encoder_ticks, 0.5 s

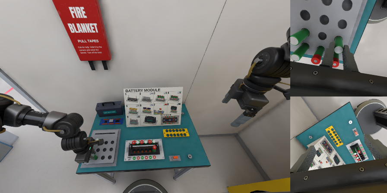R joints 145 53 -126 135 -76 29 -89, 374 -354 375, 0 0 -100, -96 28 0, 110. L joints 83 44 -124 132 -62 -29 83, 320 293 55, 0 0 -100, -100 -2 0, 20. Torso joints 850. Base. Head -2 45. Camera 132 -2 709, 71 -2 -70, -3 -100 0
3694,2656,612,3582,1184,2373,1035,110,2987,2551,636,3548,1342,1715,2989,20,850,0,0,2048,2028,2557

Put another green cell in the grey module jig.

3694,2657,611,3581,1183,2373,1032,110,3049,2529,649,3609,1295,1758,3082,10,850,0,0,2048,2028,2557
